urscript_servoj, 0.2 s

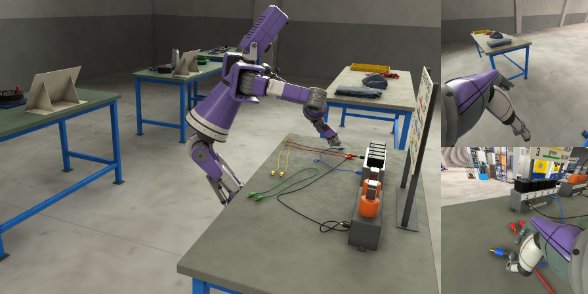R joints 110 27 -114 100 -139 94 -5, 564 -148 31, 49 8 -87, 17 -99 0, 10, tips 18 29 106, 17 65 108, 7 44 74, -10 40 66. L joints 23 40 36 128 44 -91 54, 438 412 179, 35 -35 -87, -71 -70 0, 96, tips 15 12 123, 21 -106 124, 4 -106 125, -13 -107 122. Torso joints 411. Base. Camera -316 -2019 739, 13 93 -35, 99 -12 3
servoj([1.9263, 0.4632, -1.9983, 1.7466, -2.4249, 1.6402, -0.0792]) # right
rq_move(228) # right
set_thumb([0.018, 0.029, 0.106]) # right
set_index([0.017, 0.065, 0.108]) # right
set_middle([0.007, 0.044, 0.074]) # right
set_ring([-0.010, 0.040, 0.066]) # right
servoj([0.3993, 0.7033, 0.6360, 2.2425, 0.7676, -1.5864, 0.9461]) # left
rq_move(0) # left
set_thumb([0.015, 0.012, 0.123]) # left
set_index([0.021, -0.106, 0.124]) # left
set_middle([0.004, -0.106, 0.125]) # left
set_ring([-0.013, -0.107, 0.122]) # left
set_torso([0.411])
set_base([0.000, 0.000, 0.0000])

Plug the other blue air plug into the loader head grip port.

servoj([1.9224, 0.4616, -2.0009, 1.7419, -2.4321, 1.6269, -0.0830]) # right
set_base([0.000, 0.000, -0.0001])
